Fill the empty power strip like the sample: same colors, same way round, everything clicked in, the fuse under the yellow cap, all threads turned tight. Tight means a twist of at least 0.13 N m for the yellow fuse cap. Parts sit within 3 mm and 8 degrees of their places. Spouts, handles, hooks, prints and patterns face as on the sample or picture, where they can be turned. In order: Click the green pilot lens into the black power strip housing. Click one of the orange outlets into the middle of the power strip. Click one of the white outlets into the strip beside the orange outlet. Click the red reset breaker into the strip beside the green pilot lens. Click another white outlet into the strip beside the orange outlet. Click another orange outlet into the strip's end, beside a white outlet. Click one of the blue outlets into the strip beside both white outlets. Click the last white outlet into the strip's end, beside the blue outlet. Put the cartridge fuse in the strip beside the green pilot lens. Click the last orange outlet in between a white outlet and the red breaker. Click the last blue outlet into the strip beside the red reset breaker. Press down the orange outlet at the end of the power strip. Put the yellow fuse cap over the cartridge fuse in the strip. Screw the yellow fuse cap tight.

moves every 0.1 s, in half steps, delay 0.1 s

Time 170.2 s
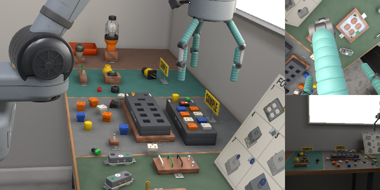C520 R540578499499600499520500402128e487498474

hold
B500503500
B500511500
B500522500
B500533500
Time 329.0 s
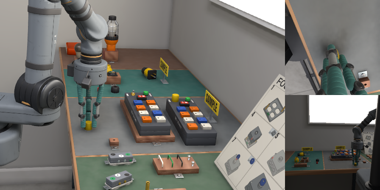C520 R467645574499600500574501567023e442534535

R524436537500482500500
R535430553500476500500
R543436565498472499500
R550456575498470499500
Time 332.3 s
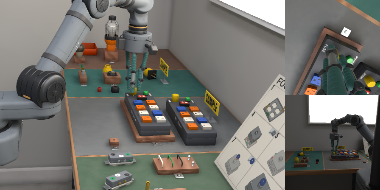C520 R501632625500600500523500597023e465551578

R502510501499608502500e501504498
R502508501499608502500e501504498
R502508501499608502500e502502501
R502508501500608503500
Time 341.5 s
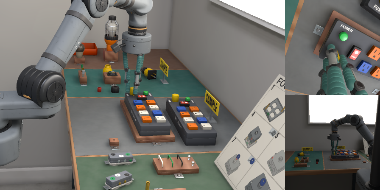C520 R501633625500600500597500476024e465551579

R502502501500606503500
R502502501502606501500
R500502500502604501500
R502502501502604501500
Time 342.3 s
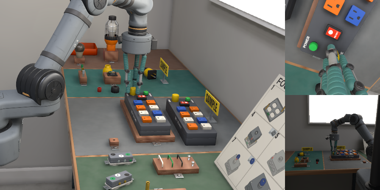C520 R501634625500600499475499403024e464549580

R502502501502604501500
R502502501502604501500
R502502501502604501500
R502502501502606501500
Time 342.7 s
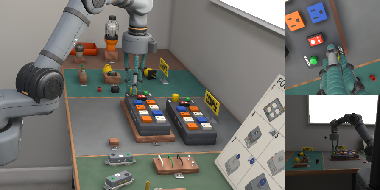C520 R501634625500600499414499449024e463549581

R502502501502606501500e501500496
R502502501502604501500
R502502501502604501500
R502502501502604501500
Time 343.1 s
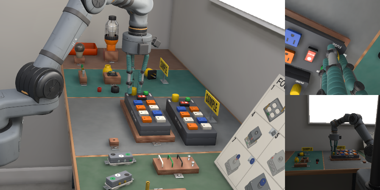C520 R501634625500600499403500525024e463549582

R502502501502604501500
R502502501502598501500
R502500501500562500500
hold
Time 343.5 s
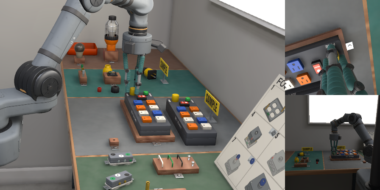C520 R501634625499600499445500583024e462548583

hold
hold
R503500500501500498510
R503500500501500498508
hold
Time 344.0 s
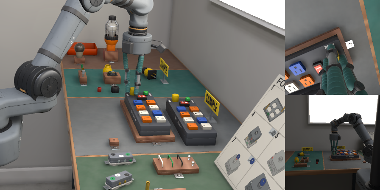C520 R501634625499600499448500585024e461548583

hold
hold
R497500500
hold
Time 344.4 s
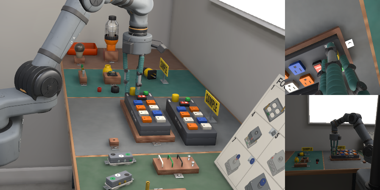C520 R501634625500600500448500585032e461548583

hold
hold
R500500500500454500500
R500500500500410500500
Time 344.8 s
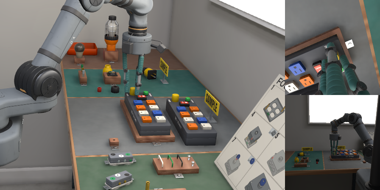C520 R501634625500600500445500583032e461548583

R501500498500394500500
R500500500500394500500
R500500500500392500500
R500500500500392500500
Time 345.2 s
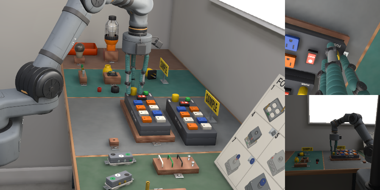C520 R501634625500600500402500519032e462548582

R500500500500392500500
R500500500500392500500
R500500500500392500500
R500500500502394501500
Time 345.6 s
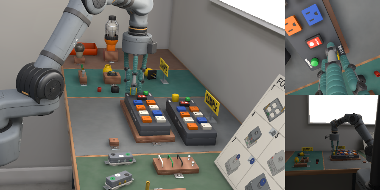C520 R501634625500600499419499441032e463549581

R500500500502394501500
R500500500501394498500
R500500500501392498500
R500500500500392500500
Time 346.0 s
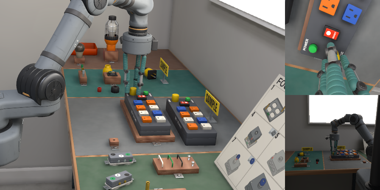C520 R501634625500600500486500401032e464549580

R502500501500394500500
R499502502500394500500
R498500499500392500500
R501500498500392500500
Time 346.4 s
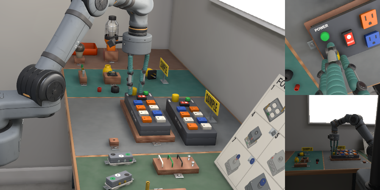C520 R501634625500600500562500421032e465550580

R500500500500392500500
R500500500500392500500
R500500500501392498500
R500500500501394498500
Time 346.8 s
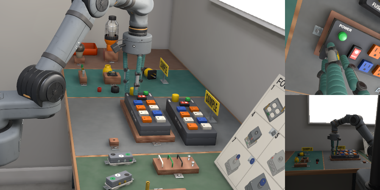C520 R501634625499600500600501491032e465551579

R500500500500394500500
R500500500500392500500
R500500500500392500500
R500500500500392500500
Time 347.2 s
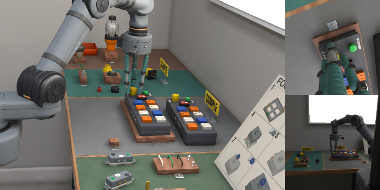C520 R501634625499600500575500566032e466551578

R499500502500392500500
R500500500501394498500
R501500498501394498500
R501500498501400498500
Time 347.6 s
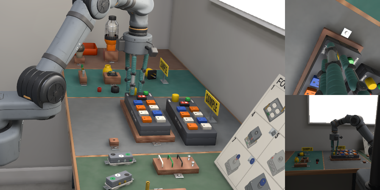C520 R501634625499600500505500600032e466552578

R499500502498436499500
R499500502
R500500500500498500500
R503500500500500500468
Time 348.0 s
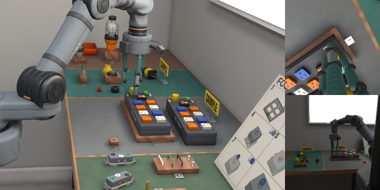C520 R501634625500600499467500594032e466552578

R500500500500500500500
R499500502
hold
hold
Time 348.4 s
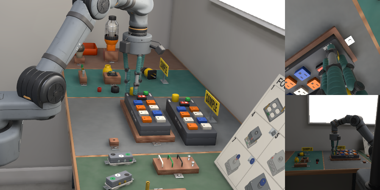C520 R501634625499600500467500594024e466552578

hold
hold
hold
R500500500500504500500
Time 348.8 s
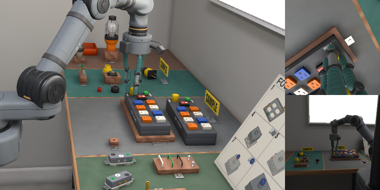C520 R501634625499600499467500594024e466552578

R500502500500516500500
R500502500500534500500
R500504500500564500500
R500504500500590500500
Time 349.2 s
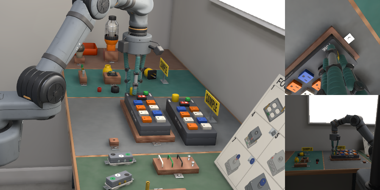C520 R501634625500600500486500599023e466552578

R502504501500602500500
R502504501500606500500e502504497
R502502501500606500500
R502502501502606501500
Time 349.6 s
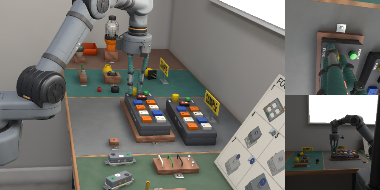C520 R501634625500600500558500582023e466552578

R502502501500606500500
R502502501500604500500
R502502501502604501500
R502502501502606501500
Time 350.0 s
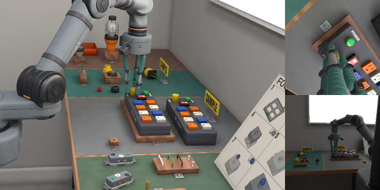C520 R501634625500600500599500516023e466551579

R502502501502606501500
R502502501500604503500
R502502501500606503500
R502502501502606501500
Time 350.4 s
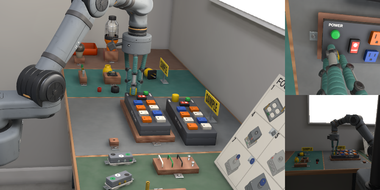C520 R501634625500600499581500441023e465551579

R502502501502606501500
R502502501502606501500
R503502500502604501500
R503502500502604501500
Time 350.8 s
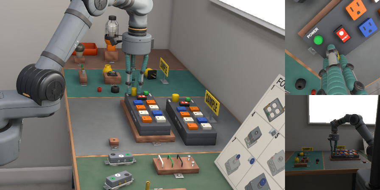C520 R501634625500600499515499401023e464550580

R503502500502606501500
R503502500502606501500
R503502500502604501500
R503502500502604501500
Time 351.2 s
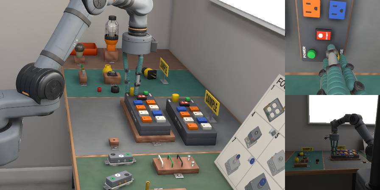C520 R501634625500600499440499420023e464549581

R503502500502604501500e501500496
R503502500502606501500
R503502500502606501500
R501502498502606501500
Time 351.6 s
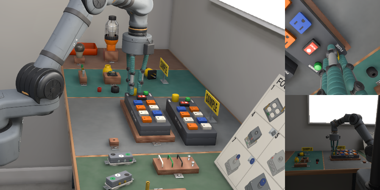C520 R501634625500600499401499486023e463549581

R501502498502606501500
R501502498502604501500
R500502500500604500500
R500500500500598500500
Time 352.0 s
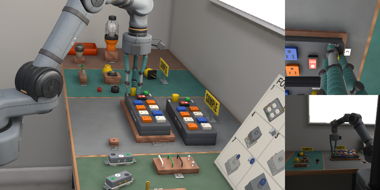C520 R501634625499600499420500560023e462548582

R500500500500562500500
R500500500500522500500
hold
hold
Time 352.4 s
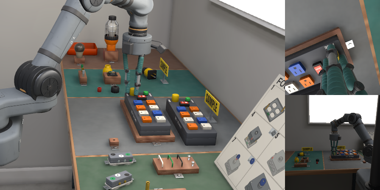C520 R501634625499600499448500585023e461548583

R500500500500500500510
R500500500500500500508
hold
hold
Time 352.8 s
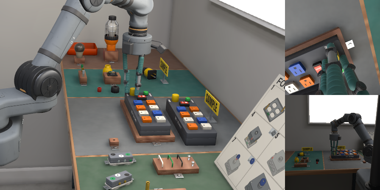C520 R501634625499600499448500586034e461548583

hold
hold
hold
hold
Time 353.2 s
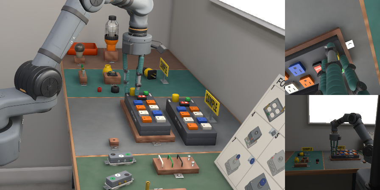C520 R501634625499600499448500585032e461548583

R500500500500454500500
R500500500501408498500
R503500500501392498500
R500500500500390500500
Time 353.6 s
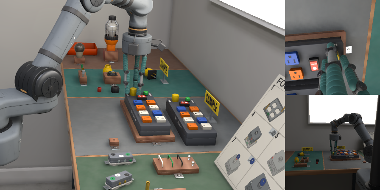C520 R501634625500600500417500555032e462548582

R500502500500390500500
R500500500500390500500
R500500500500390500500
R500500500500392500500
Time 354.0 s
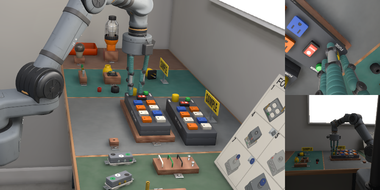C520 R501634625500600500403500476032e463548581

R500500500500390500500
R500500500500390500500
R500500500502392501500
R500500500502390501500
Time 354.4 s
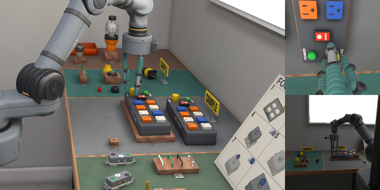C520 R501634625500600499452499412032e464549581

R501500498500390500500
R500500500501390498500
R500500500501392498500
R500500500500392500500
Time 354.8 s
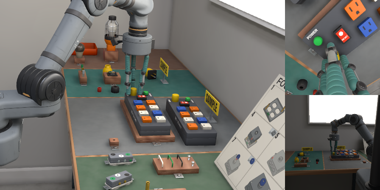C520 R501634625500600500531500405032e464550580

R502500501500390500500
R500500500500390500500
R498500499500390500500
R500500500500390500500
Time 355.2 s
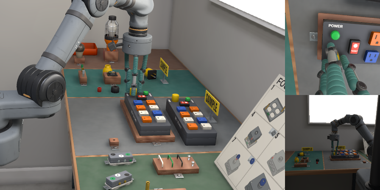C520 R501634625499600500591500458032e465550579

R502500501500392500500
R500500500500392500500
R498500499501390498500
R500500500501390498500
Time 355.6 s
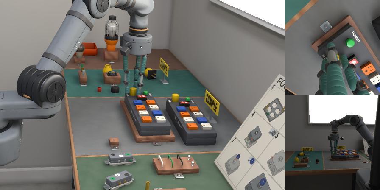C520 R501634625499600500592501538032e466551579

R500500500500390500500
R499502502500398500500
R500500500500436500500
hold
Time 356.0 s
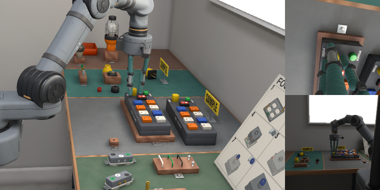C520 R501634625499600500540500592032e466551578

hold
R500500500500500500468
hold
R500500500
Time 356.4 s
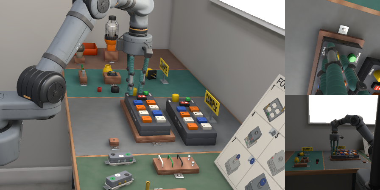C520 R501634625499600500536500593030e466552578

hold
hold
hold
hold
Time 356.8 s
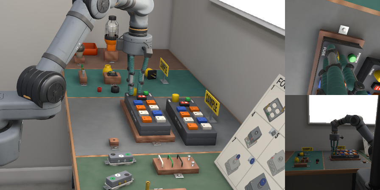C520 R501634625499600500536500593024e466552578

hold
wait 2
R500502500500502500500
R500502500500516500500
R500504500500536500500
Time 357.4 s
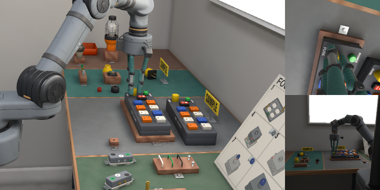C520 R501634625499600500537500593024e466552579

R500504500500566500500
R500504500500594500500e501504498
R502504501500608500500
R502504501500610500500
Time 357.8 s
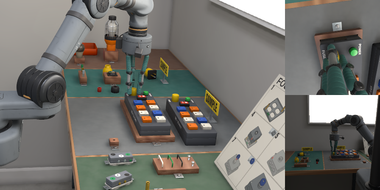C520 R501634625500600500575500566024e466552578

R502504501499610502500
R502504501499610502500
R502504501499610502500
R502504501499610502500
